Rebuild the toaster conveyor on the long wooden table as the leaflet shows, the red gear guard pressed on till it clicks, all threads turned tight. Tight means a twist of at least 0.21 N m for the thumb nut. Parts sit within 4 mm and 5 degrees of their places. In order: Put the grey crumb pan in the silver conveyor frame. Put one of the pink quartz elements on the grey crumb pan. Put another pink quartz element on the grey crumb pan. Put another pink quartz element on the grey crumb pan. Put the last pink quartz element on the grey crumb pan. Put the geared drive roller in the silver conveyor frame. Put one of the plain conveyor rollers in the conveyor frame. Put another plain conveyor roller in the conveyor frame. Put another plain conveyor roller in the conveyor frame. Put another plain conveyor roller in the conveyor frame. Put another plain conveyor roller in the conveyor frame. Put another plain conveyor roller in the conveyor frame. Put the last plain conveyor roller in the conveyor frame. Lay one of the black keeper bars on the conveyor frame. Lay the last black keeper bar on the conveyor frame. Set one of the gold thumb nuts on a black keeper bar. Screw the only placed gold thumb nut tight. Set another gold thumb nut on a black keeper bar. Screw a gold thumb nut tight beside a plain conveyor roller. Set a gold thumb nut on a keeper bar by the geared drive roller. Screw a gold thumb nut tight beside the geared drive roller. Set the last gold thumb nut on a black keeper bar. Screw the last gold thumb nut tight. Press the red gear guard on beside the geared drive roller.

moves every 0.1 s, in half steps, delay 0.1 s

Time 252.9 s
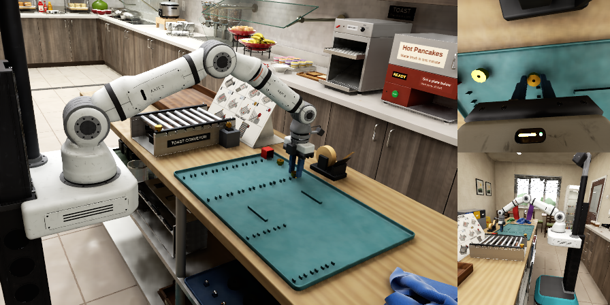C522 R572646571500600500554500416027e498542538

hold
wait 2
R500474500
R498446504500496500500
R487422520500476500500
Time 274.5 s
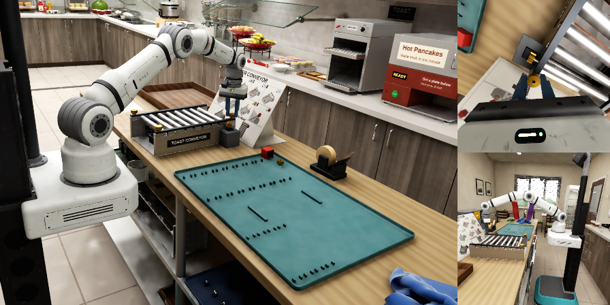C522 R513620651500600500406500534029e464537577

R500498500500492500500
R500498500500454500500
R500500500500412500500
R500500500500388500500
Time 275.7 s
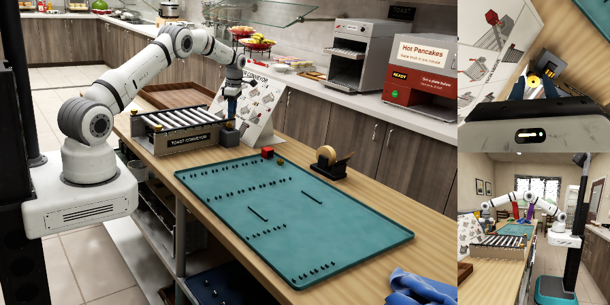C522 R513620651500600500481500402037e464536577

R498500499500382500500
R500500500500382500500
R500498500500388500500
R500500500500426500500
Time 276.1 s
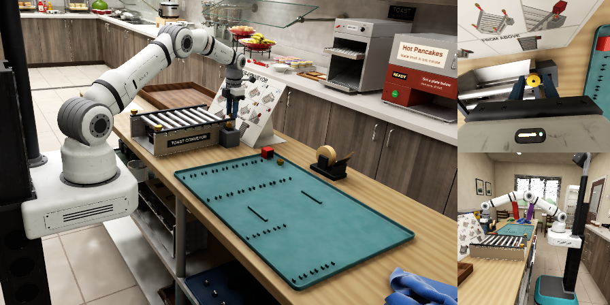C522 R513620651500600501567501426037e464537577

R500498500500470500464
hold
hold
hold
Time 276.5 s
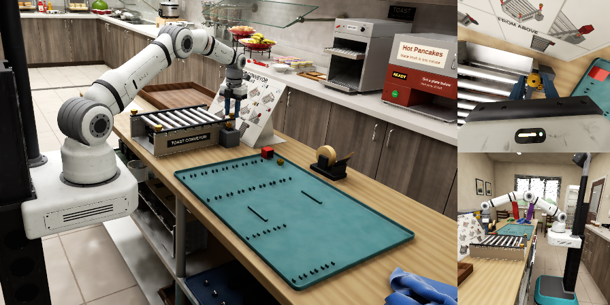C522 R513620651499600501582501443032e464537577

hold
hold
R498500499500508500500
R498500499500546500500
R498500499500590500500
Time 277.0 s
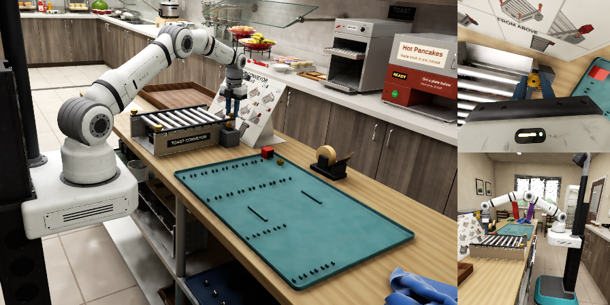C522 R513620651499600501579501439027e464537577

R498500499500614500500
R498500499500620500500
R498500499500622500500
R499500497500622500500
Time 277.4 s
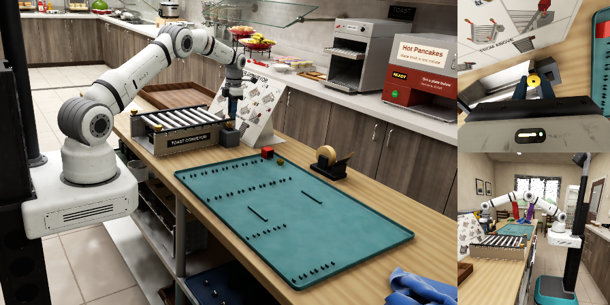C522 R513620651500600501524501403027e464536577

R499500497500620500500
R499500497500620500500
R499500497499622502500
R499500497499622502500
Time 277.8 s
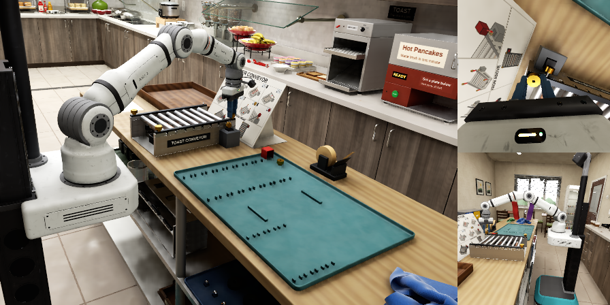C522 R513620652500600500444500417027e464536577

R499500497500622500500
R499500497500614500500
R498500499500576500500
R498500499500534500500
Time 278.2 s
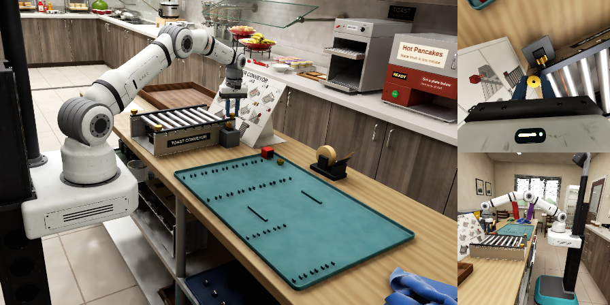C522 R513620651500600500401500484028e464537577

hold
hold
R498500499500500500513
hold
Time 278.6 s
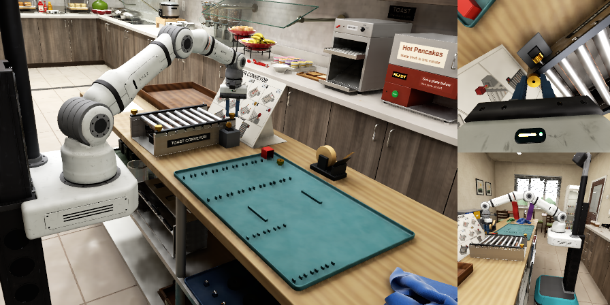C522 R513620651500600500400500499027e464537577

hold
hold
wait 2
R500500500500500500460
hold
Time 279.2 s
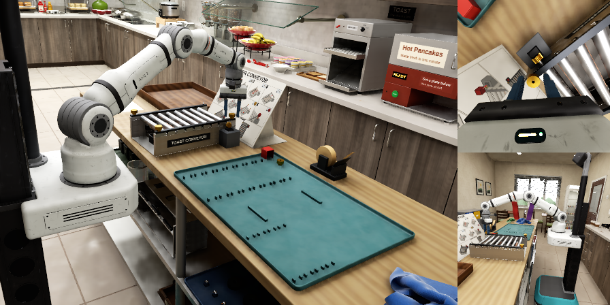C522 R513620651500600500400500499040e464537577

hold
hold
R498498499
hold
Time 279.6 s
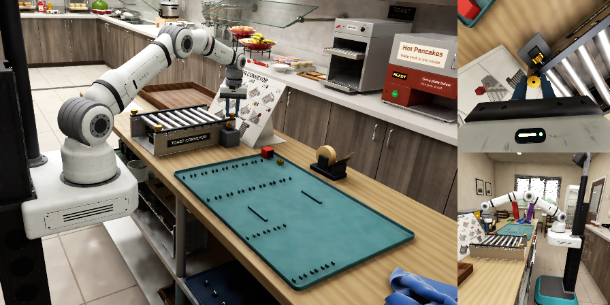C522 R513621651500600500400500499027e464537577

R498498499500510500500
R498498499500528500500
R498498499500534500500
hold
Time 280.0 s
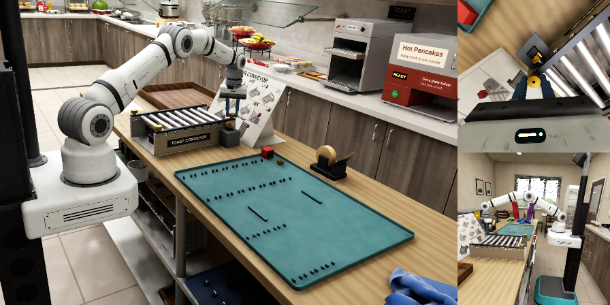C522 R513620651500600500401500510027e464537577

hold
hold
R498498499500518500500
R498498499500530500500
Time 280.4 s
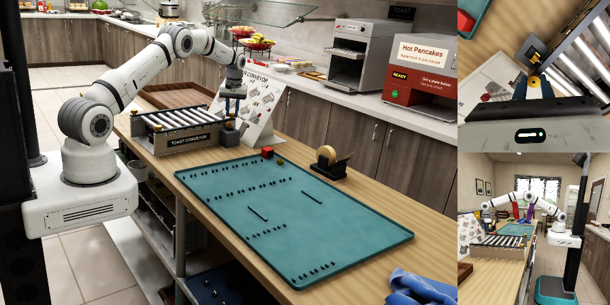C522 R513620651500600500401500516027e464537577

R498498499500526500500
hold
hold
hold
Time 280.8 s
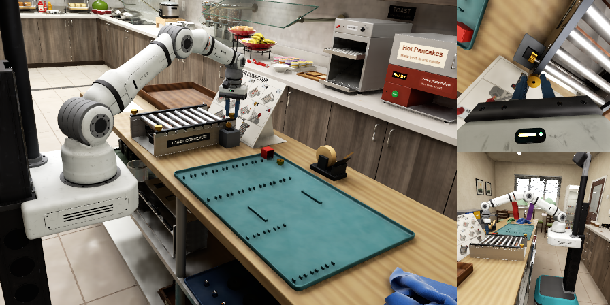C522 R513620651500600500404500529027e464537577

R500498500502502501513
hold
hold
hold
hold
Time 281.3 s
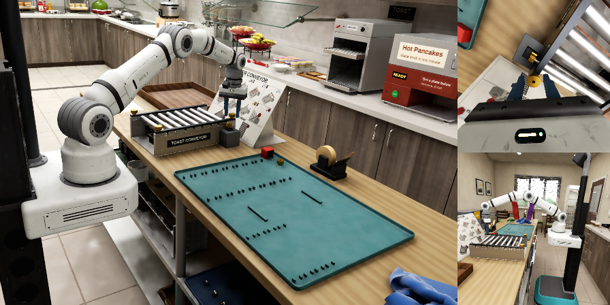C522 R513620651500600501404500529040e464536576

hold
R498500499
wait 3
R500474500
R501448494500498500500
R501438459500484500500
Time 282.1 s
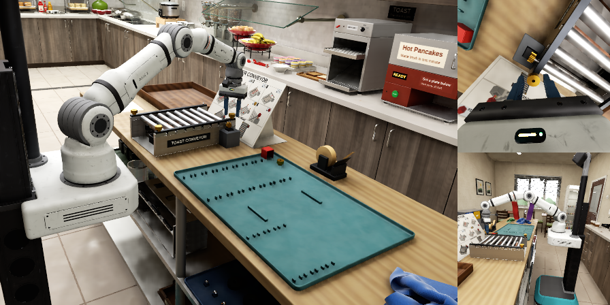C522 R513617651500600501404499529040e464536576

R501450419498468499500
R500466393498456499500
R499478385500452500500
R500486382500452500500
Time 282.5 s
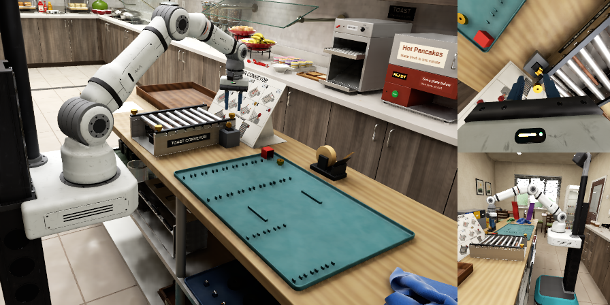C522 R513608632500600501400500503040e461517563

R501488380500452500500
R499488379497452501500
R499488381497452501500
R500488382497452501500
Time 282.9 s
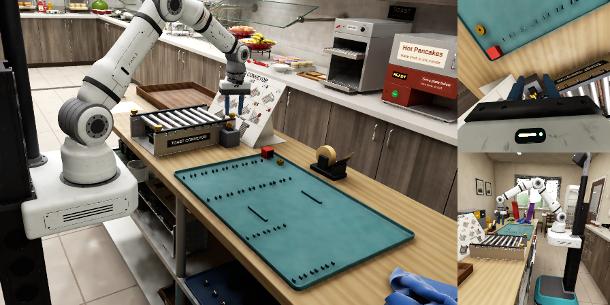C522 R514606608500600501405500470040e458504548

R501490380500452500500
R501488380500450500500
R500488382498450499500
R500488382498452499500
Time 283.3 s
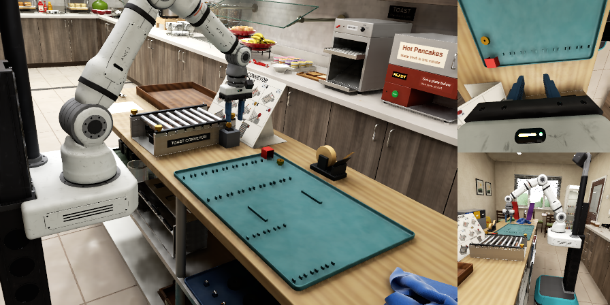C522 R514604587500600501418501443040e455497538

R500490382498452499500
R501488380497452501500
R500488382497450501500
R500488382500452500500
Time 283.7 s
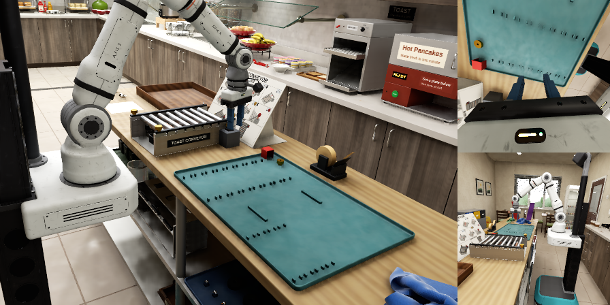C522 R515602564500600501442501419040e450491525

R500490382500452500500
R501488380498452499500
R501490380497450501500
R503488381498450499500
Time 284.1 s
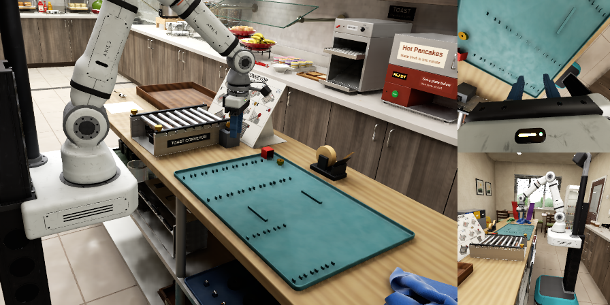C522 R515600540500600501472501404040e445487515

R503488381498452499500
R501488380498452499500
R500490382497452501500
R501490380497450501500
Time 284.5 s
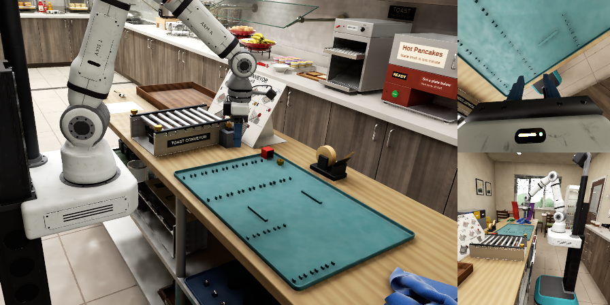C522 R516598516500600502505502400040e441485507

R503490381498450499500
R501488384498452499500
R502488393498458499500
R503492416498466499500
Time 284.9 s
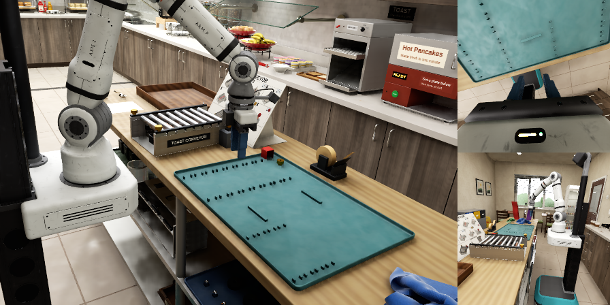C522 R516596490500600502541501409040e440485499

R502496442497476501500
R502498470497488501500
hold
hold
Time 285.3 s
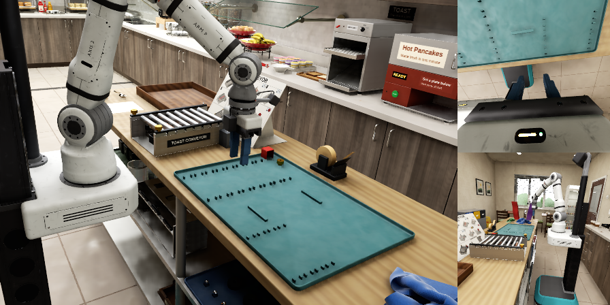C522 R517595483500600501551501414040e441485497

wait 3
B500500504
B499500511
B497500521
B496500533
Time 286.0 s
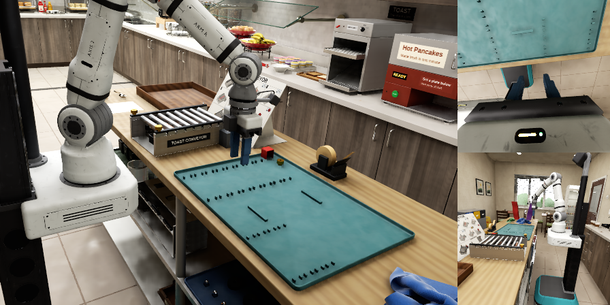C522 R517595483500600500551500414040e441485497

R497498501 B496500544
R501500503500498500500 B495500555
R501500503 B493500566
B492500576
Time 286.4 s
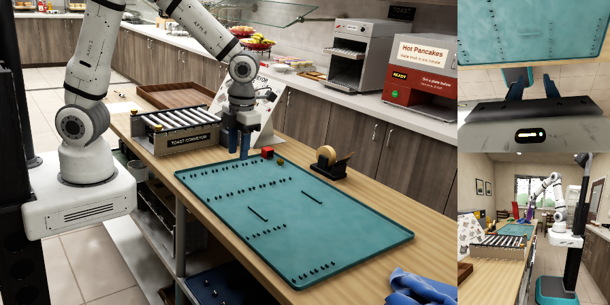C522 R516595490500600500557500418040e439485499

B492501585
R499500502 B491501594
R499500502 B491501603
B490501612
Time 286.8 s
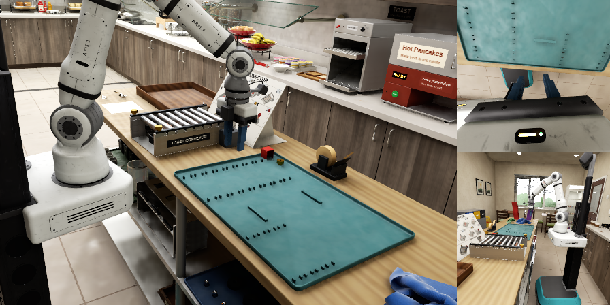C522 R513595505500600501569500428040e436485502

B490502620
R499500502 B490502626
B489501632
B488501635
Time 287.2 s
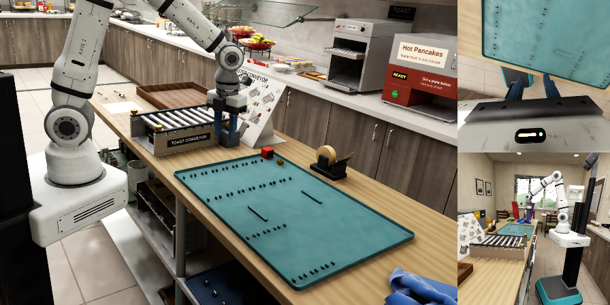C522 R505595526500600501582501443040e430485507

B488502638
R500500500 B489504636
B488503636
B487502636
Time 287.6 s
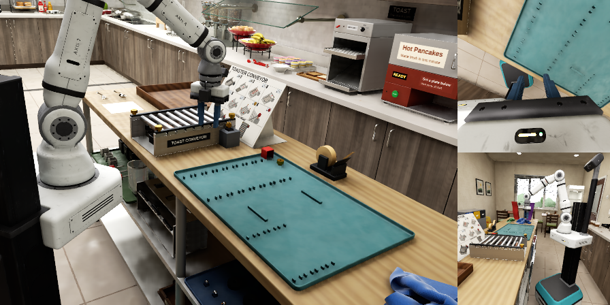C522 R489595551500600500595500468040e422485511

B490506632
B492507627
B489502619
B490503614
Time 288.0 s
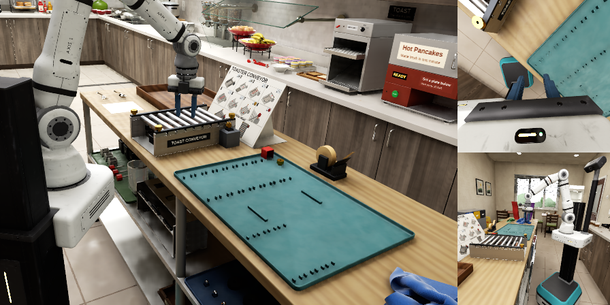C522 R467595570500600500600500494040e414485514

B493509599
B491506590
R505500498 B490504584
B491508573
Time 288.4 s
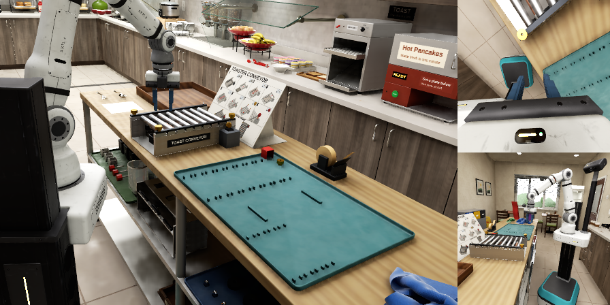C522 R450595580500600500599500512040e408485515

B492510563
R494500504 B492508556
B494509549
B496510536
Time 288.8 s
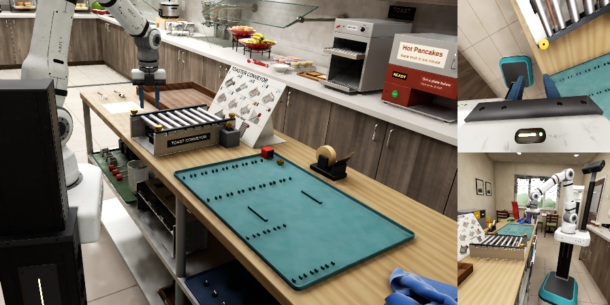C522 R439595584499600500597501526040e403485515

hold
R503500499 B500510516
R509500495 B508510510
R499500502500502500500 B518510504
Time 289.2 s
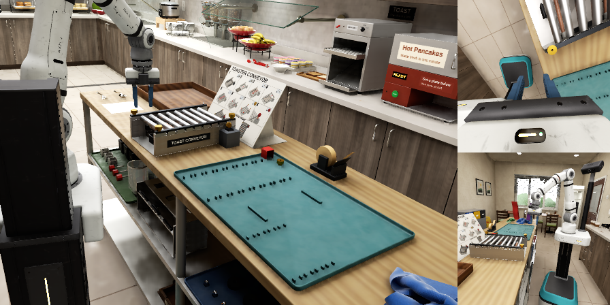C522 R433595586499600500595501530040e401485515

B528509493
B537507487
B543506484
B547506483
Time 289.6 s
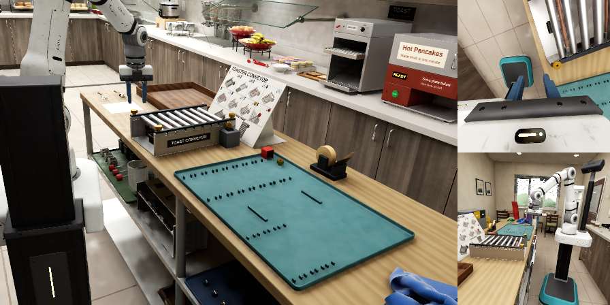C522 R424595600499600500594501533040e394485531

B548505483
B547504483
B543504482
B538504482
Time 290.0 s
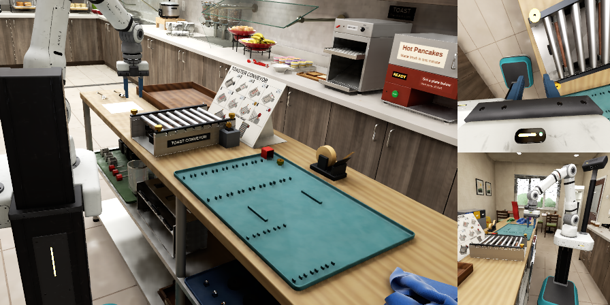C522 R418595616499600500594501533040e389485544

B530503482
B521503482
hold
B503503481
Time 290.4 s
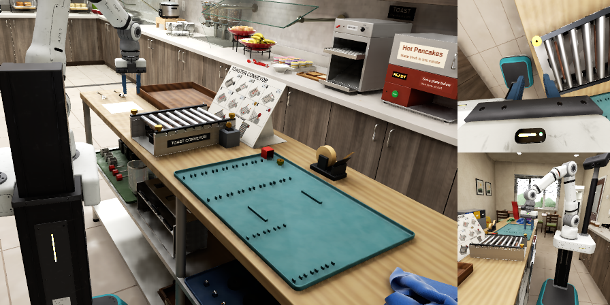C522 R413595629499600500595500533040e385485557

B499502480
R501500498 B499501475
B499502466
B500502456
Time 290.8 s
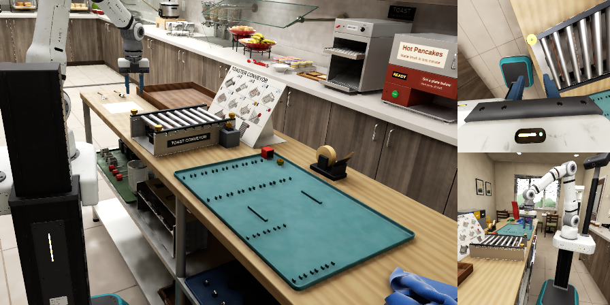C522 R417595627499600500596501529040e386485557

B500501445
R502500501 B499501436
B500501427
B501500417
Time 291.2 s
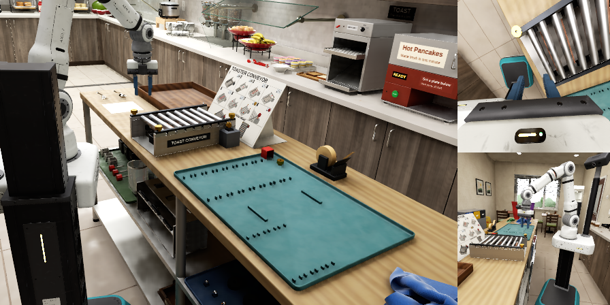C522 R427595623499600500598501520040e389485555

R502502501 B501500406
B500500396
B501500390
R501498498 B501498385
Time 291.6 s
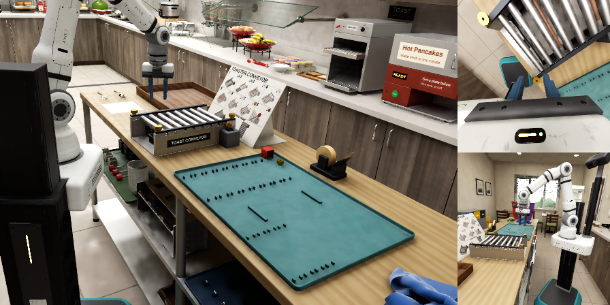C522 R446595610500600500600500501040e397485552

B501498380
B500499374
B503496375
B505494378
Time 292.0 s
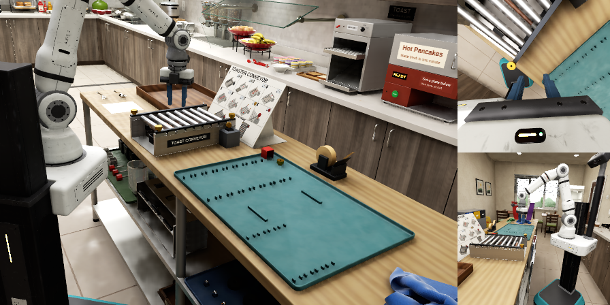C522 R464595593500600500598500480040e402485547

B500499384
B499500383
B502493392
B501493395
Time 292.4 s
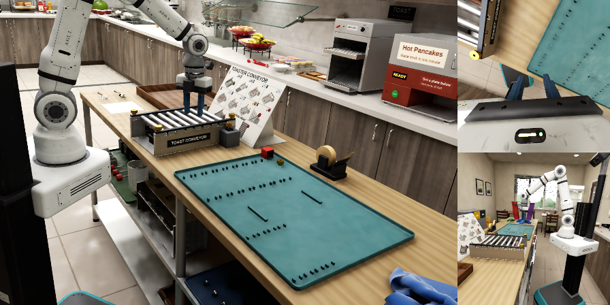C522 R480594568500600501589500454040e409485540

B499498402
B499495403
B500491413
R517510501 B498493417
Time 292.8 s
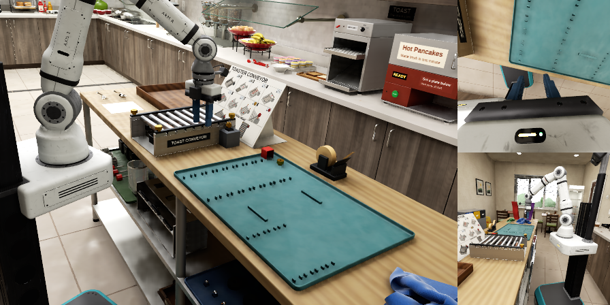C522 R489594544501600501576500435040e415485533

B497494419
B499490431
B499489442
B498491451
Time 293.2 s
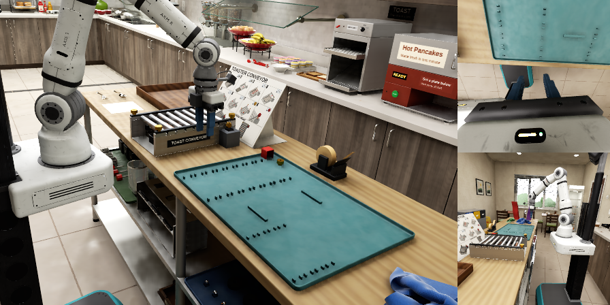C522 R495595522500600501562501422040e417485526

B498490458
R499498502 B498488470
B497489479
hold
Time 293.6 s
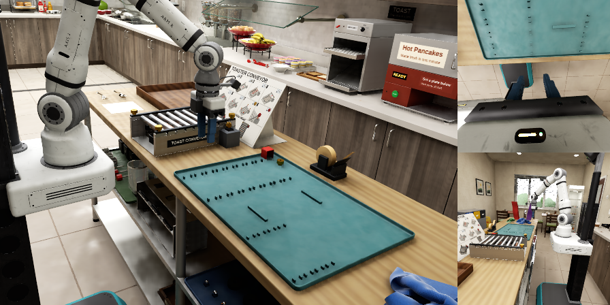C522 R494595514500600501556501417040e417485524

R496498505
hold
hold
hold
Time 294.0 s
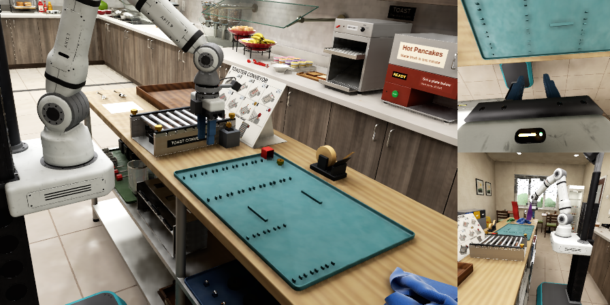C522 R494595513500600501555501417040e417485523

hold
hold
R500500500
hold
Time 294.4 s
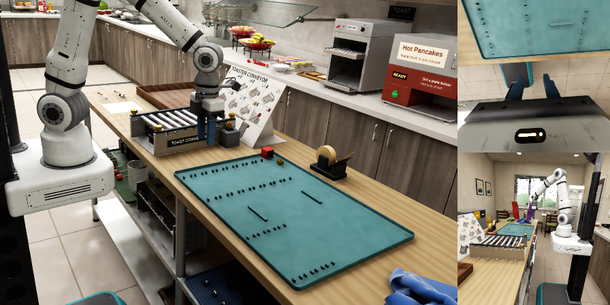C522 R494595513500600501555501416040e417485523

hold
B501500500
B507500500
B518500500
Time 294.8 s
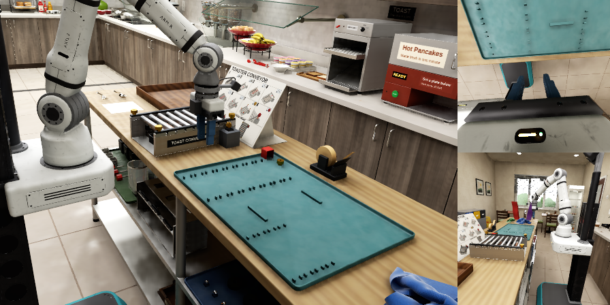C522 R494595513500600501555501416040e418485523

B528500501
B535501505
B534501506
B528501506
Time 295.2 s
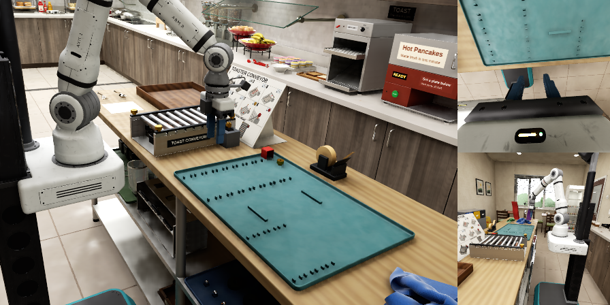C522 R503595518500600501554501416040e428485530

B516501506
hold
hold
hold
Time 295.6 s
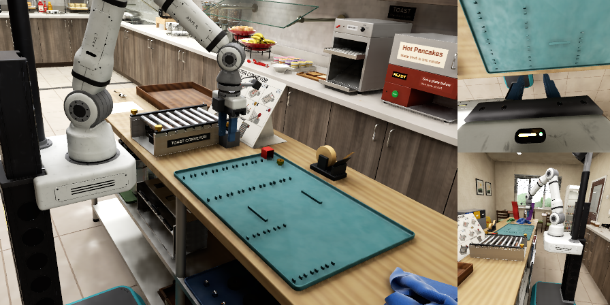C522 R508595521500600501554501416040e431485532

hold
R515510520 B500500500
R527518536
R544530559
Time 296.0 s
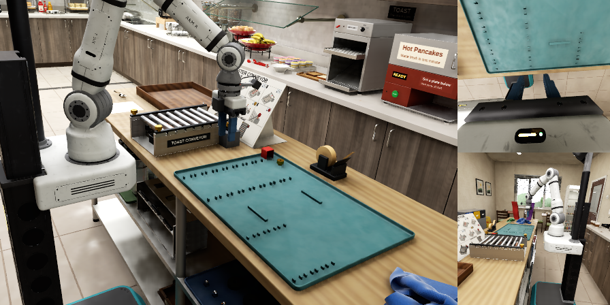C522 R509595522500600501554500416040e432485532

R555538573
R560544582
R561544584
R563544585
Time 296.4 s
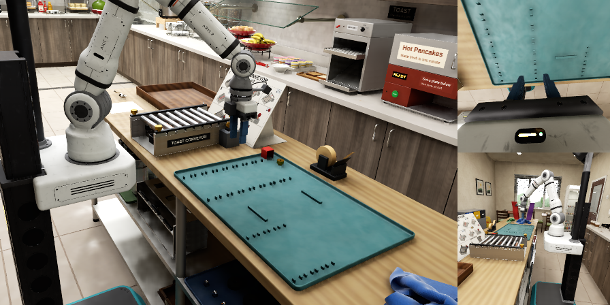C522 R519602536500600500554500416040e444490536

R563542585
R563544583
R562544582
R561544584
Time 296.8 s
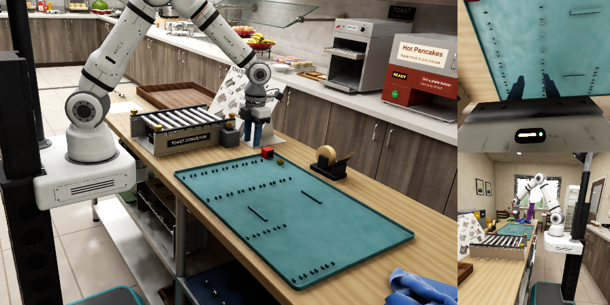C522 R532612555500600500554500416040e461500545

R563542585
R563542583501502498500
R562544582
R562544582
